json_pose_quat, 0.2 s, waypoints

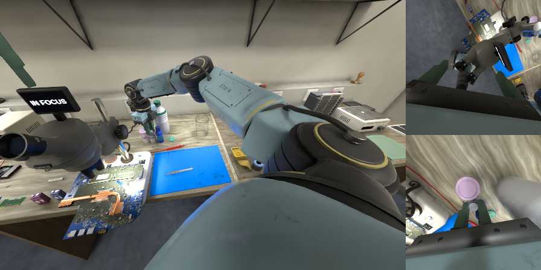R 595 -340 73, 0 0 -100, 34 -94 0, 20. L 421 -19 418, 0 0 -100, 0 -100 0, 110. Camera 71 -68 483, 46 -62 -64, -80 -59 0
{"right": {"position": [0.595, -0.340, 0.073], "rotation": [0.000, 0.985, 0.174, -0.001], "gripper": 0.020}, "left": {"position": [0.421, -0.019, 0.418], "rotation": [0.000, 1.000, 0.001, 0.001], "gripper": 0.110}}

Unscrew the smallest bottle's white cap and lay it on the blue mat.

{"right": {"position": [0.595, -0.340, 0.113], "rotation": [0.001, 0.984, 0.177, 0.000], "gripper": 0.000}, "left": {"position": [0.427, -0.024, 0.434], "rotation": [0.027, 0.996, -0.064, 0.063], "gripper": 0.095}}
